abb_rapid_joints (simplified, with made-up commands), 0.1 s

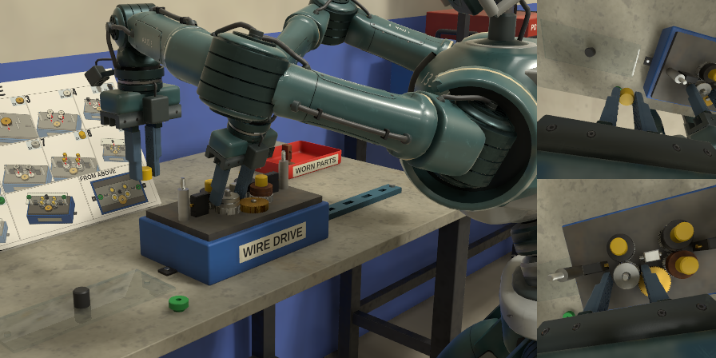R joints 112 -1 -106 92 -87 82 116, 441 54 114, 32 -15 -94, -43 -90 0, 45. L joints 114 39 -103 84 108 -95 18, 511 215 194, -1 1 -100, -44 -90 0, 21. Torso joints 321. Base. Camera -4 1191 514, 30 -91 -29, -95 -31 0
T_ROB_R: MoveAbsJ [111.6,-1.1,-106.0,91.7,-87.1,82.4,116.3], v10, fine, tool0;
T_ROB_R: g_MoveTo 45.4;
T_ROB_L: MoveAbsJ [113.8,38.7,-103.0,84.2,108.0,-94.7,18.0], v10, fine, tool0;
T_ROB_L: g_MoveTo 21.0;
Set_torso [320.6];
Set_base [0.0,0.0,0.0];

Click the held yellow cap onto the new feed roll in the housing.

T_ROB_R: MoveAbsJ [111.8,-1.0,-105.8,91.7,-86.9,82.6,116.1], v10, fine, tool0;
T_ROB_R: g_MoveTo 53.4;
T_ROB_L: g_MoveTo 9.1;
